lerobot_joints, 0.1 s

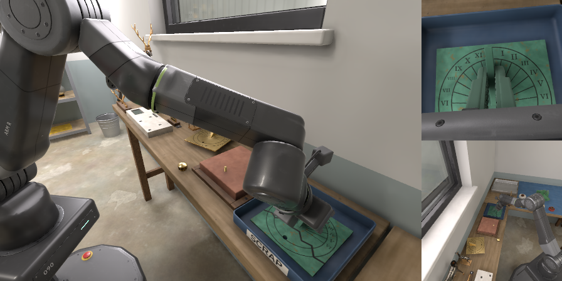R joints 0 52 59 39 45 -66, 777 47 27, 46 44 -77, 69 -72 0, 8. Torso joints 330. Camera 626 -292 383, -15 87 -47, 99 15 -3
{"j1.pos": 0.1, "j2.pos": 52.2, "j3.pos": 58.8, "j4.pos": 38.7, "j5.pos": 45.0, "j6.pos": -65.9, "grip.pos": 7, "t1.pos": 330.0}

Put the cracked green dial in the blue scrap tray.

{"j1.pos": 0.1, "j2.pos": 52.2, "j3.pos": 59.0, "j4.pos": 38.8, "j5.pos": 44.8, "j6.pos": -66.0, "grip.pos": 39, "t1.pos": 330.0}
